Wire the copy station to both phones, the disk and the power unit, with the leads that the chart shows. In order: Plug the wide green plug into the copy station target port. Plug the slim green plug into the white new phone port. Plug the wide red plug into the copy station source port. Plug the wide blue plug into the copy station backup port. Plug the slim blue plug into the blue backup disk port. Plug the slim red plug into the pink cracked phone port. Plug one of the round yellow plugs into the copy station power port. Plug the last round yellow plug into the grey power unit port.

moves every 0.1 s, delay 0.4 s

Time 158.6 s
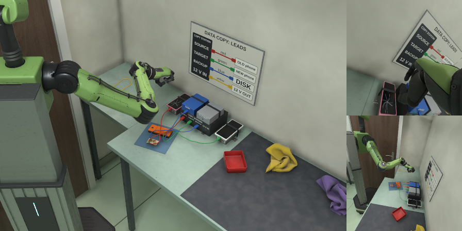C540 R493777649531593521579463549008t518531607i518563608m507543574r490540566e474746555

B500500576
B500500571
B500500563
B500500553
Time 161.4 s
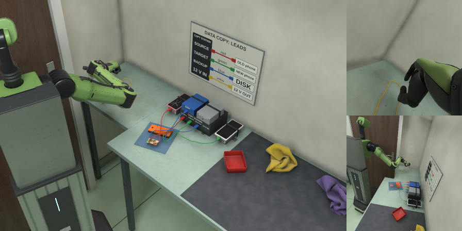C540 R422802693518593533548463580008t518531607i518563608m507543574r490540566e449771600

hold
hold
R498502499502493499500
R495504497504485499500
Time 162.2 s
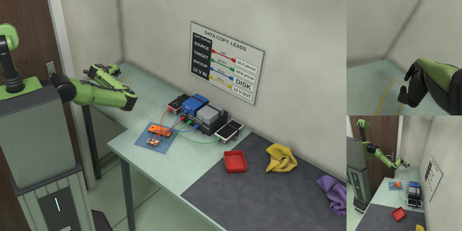C540 R420805693516591537539460583008t518531607i518563608m507543574r490540566e453769598

R486506500493473501500
R487505502490475501500
R488504503489476501500
R489502503488477501500
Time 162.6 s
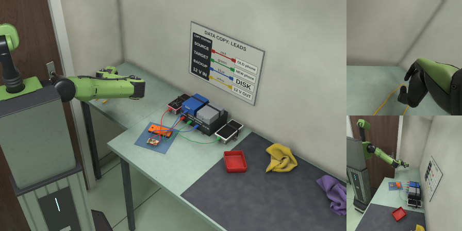C540 R415807691501591542505458591008t518531607i518563608m507543574r490540566e462747599

R493501500488478502500
R497501496489479502500
R500502491489478502500
R503503486490477501500
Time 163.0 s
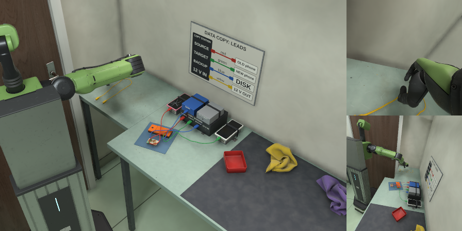C540 R410809692488596526474472592008t518531607i518563608m507543574r490540566e459726610

R507507477490475500500
R509511469490474500500
R509514464491475499500
R508517462492477498500
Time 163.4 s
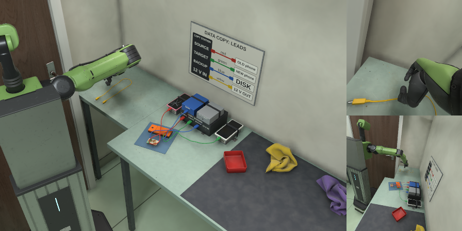C540 R409810688481598506446485583008t518531607i518563608m507543574r490540566e454720615

R506516466493481498500
R504513473495485498500
R502507484497492499500
R501503494
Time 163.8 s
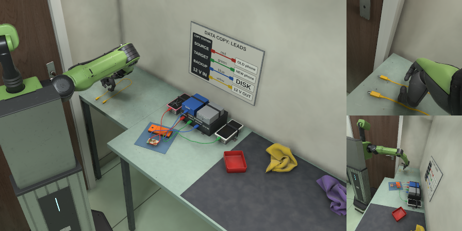C540 R413816673484598487420495560008t518530607i518563608m507543574r490540566e453721616

hold
hold
hold
R499501499500500499500
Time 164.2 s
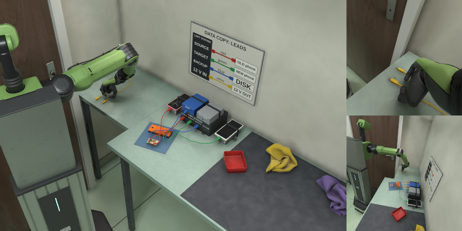C540 R414819665487597481413498549008t518530607i518563608m507543574r490540566e452721617

R498502498
R497504497
R497504497501501499500
R496505497
R496504497501501499500
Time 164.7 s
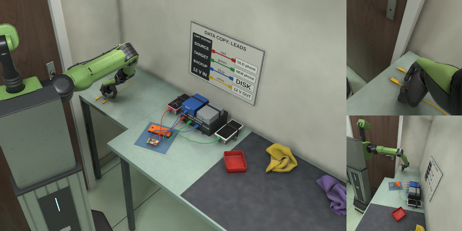C540 R414820665488597480413499549008t518530607i518563608m507543574r490540566e452721618

R497504497
R497504497501502499500
R498505498501502499500
R499506499502502499500
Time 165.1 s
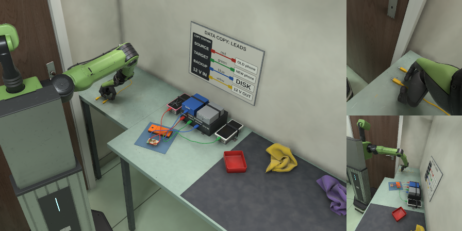C540 R413822664489598482414500550008t518530607i518563608m507543574r490540566e452721618

R500506500503502498500
R500506500503503498500
R500505500503503498500
R500505499503503498500
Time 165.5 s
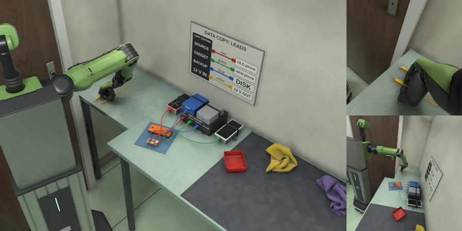C540 R412824663490598484415500552008t518530607i518563608m507543574r490540566e453722617

R500500500499500500500
Rt499499501
hold
hold
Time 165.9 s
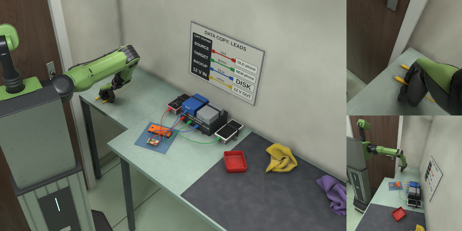C540 R412826664492599488417500556007t518531606i518563607m507543574r490540566e454723616

R500500499
hold
R500501500501500500500t500505500i500496500
hold
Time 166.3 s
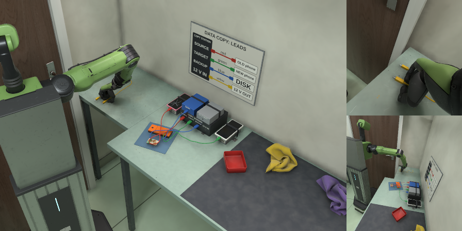C540 R412826664491599486416500555008t517530606i518563608m507543574r490540566e453722616

Ri500495500
R499500500i500495500
hold
Rt500502500i500495500
Rt500502500i500495500
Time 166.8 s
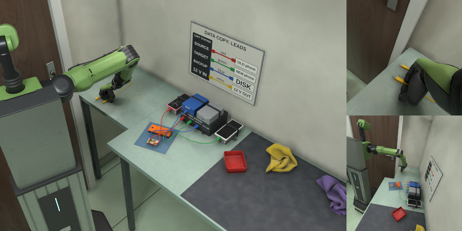C540 R412826664492599487416500555002t517534606i518560608m507543574r490540566e453723616

Rt500502500
Rt500500501i500500501
Rt501505497i501494496m500500499r500500499
Rt502515491i503485490m500500497r500500497
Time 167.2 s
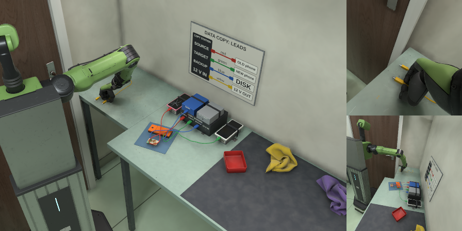C540 R412826664491599487416500555000t517536606i519555608m507543574r490540566e453722616

Rt503523484i505478483
Rm500500497r500500497
Rt504523484m500500497r500500497
Rt504520487i504482487m500500497
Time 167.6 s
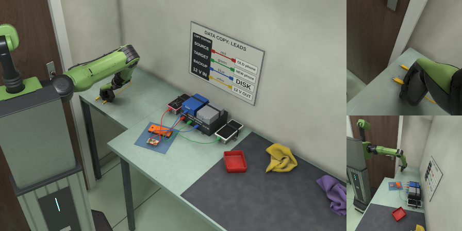C540 R412826664491599487416500555000t518538605i519552607m507543573r490540565e453723616

Rt503518489i503484489m500500497r500500497
Rt503515491i503486491m500500497r500501497
R499497501499500501500t502513493i502488493
R498488505497499504500t502510495i502491495m500501499r500501499
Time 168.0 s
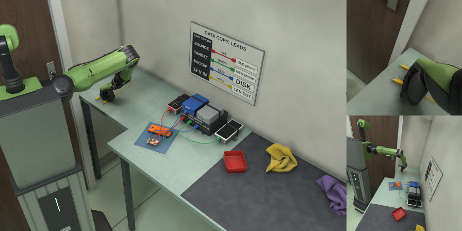C540 R412826664491599487416500555000t517538606i519551607m507543569r490541561e453723616

R495479512497501506500t502507497i501494497m500501501r500500501
R489473527501509505500t502505498i501496498m500500502r500500502
R484472538506517503500m500500503r500499503
R484475540509521502500
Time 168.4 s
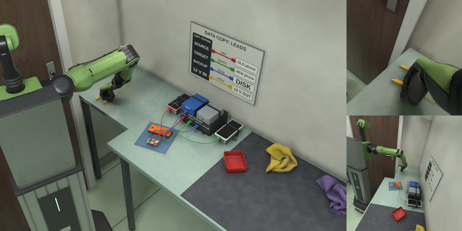C540 R412824664489598485416499555000t516538606i519551608m507544566r490541558e453722616

R486480535511523502500t501506497i501495497
R490485528511524501500
R494489522511524501500t501507496i500494496
R499494514511524501500t501508496i500493496
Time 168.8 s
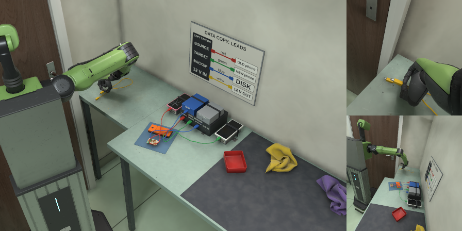C540 R406813678482598494429491569000t517537607i520551608m507544569r490541561e453719617

R503497507511524501500
R506498502510524500500t502509495i502492495
R509498498509524499500
R512497494508524499500t502510494i502491494m499500499r500501499
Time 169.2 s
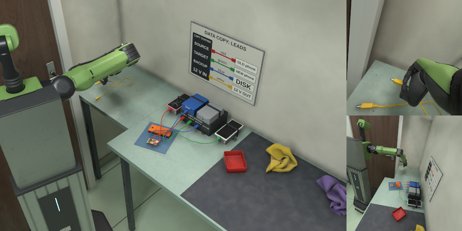C540 R403808689482597515456478587000t517537607i519551608m507544569r490541562e455721614

R514496492508525499500
R516495490507525499500t502512494i502490493e509536480
R517494490506525499500e506544479
R517493490505525500500t502513493i502489492m500500499r500500499e502548479
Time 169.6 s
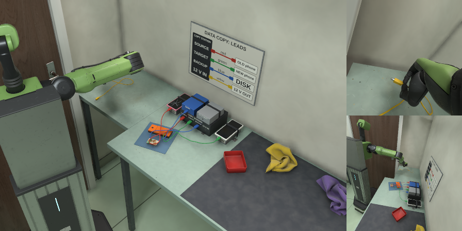C540 R407807689490594532487467593000t517537607i519551608m507544569r490541561e460729608

R517492491503526500500
R518490491502526501500t502514492i502487491m500500498
R520488491502526501500
R521487491502526501500t503515491i503486490r500500499
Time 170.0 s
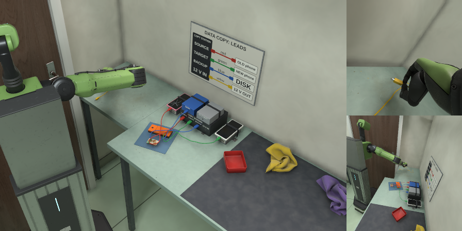C540 R414805685504591541520459589000t517538607i520551608m506544568r490542560e463745600

R521487490501524501500
R519488490501521500500t503516490i503485489
R515489491501517500500
R509493495501510500500t503517489i504484488m500500499r500501499
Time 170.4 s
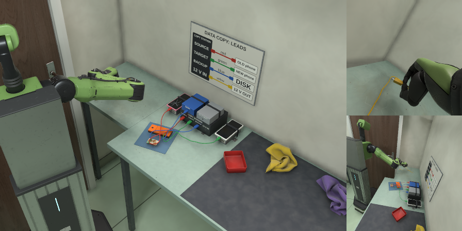C540 R422800681517590540551457574000t517538607i519551608m506544566r490542560e459759597

hold
Rt503518488i504483487r500501499
hold
Rt503519487i504482486m500501499r500500499
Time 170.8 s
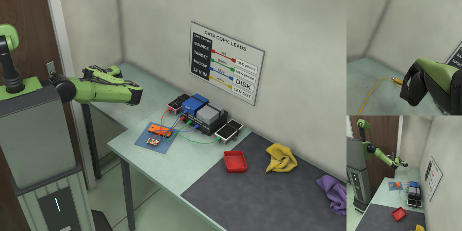C540 R428797678525590536568457560000t517538607i519551608m506544566r490542559e457763598

hold
Rt504520486i505481485m500501498r500500499 B499500498
B496500491
R500500499t504522485i505481484 B490500478
B483501462
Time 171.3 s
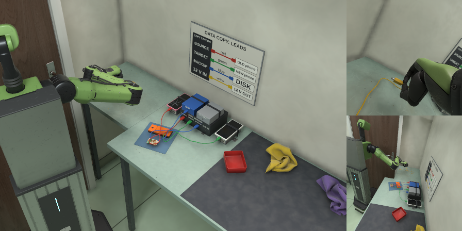C540 R429796678526590536568457559000t517538607i519551608m506545565r490543557e457762598

R502499497 B476501448
B471502438
R501499498500500500500 B467502431
R500500499 B465502425
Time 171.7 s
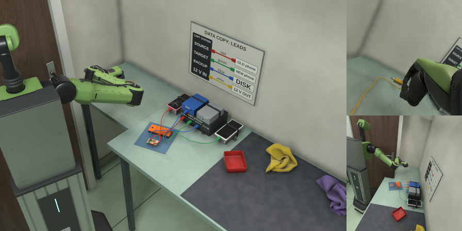C540 R436797673528590535570457557000t517538607i519551608m506545563r490543557e463762590

B464502424
B465503423
B466502426
B469502433
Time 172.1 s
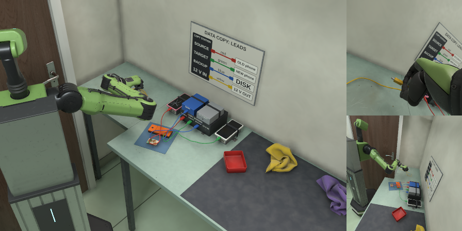C540 R468797646534590529579456543000t517538607i519551608m506545563r490543557e480762557

B473502444
B478501454
B485501469
R499499502 B492500483
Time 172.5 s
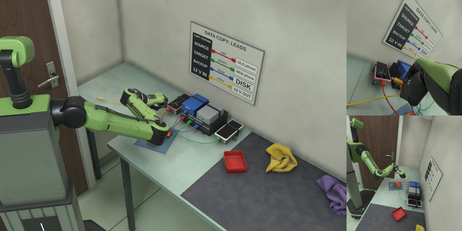C540 R499797607539590521587457525000t517538607i519551608m506545563r490543557e491762520

hold
R499500503
hold
hold
